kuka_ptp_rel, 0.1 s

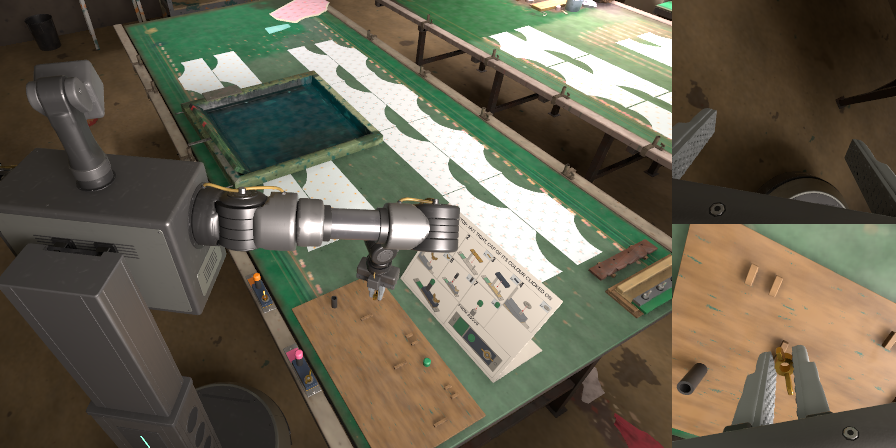R joints 68 82 -111 111 -49 -18 -51, 290 -525 856, 1 0 -100, -26 -97 0, 16. L joints 56 79 -99 117 -18 -26 -71, 428 426 895, 50 -18 -85, 0 -98 20, 110. Torso joints 847. Base. Camera -552 -537 1960, 71 11 -70, 15 -99 -1

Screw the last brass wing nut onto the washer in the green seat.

R: PTP_REL {A1 0.21, A2 -3.50, A3 0.83, A4 1.67, A5 -2.30, A6 -1.47, A7 2.68}
R: GRIP(0.4)
L: PTP_REL {A1 -0.01, A2 0.03, A3 -0.01, A4 0.09, A5 0.03, A6 -0.08, A7 -0.01}
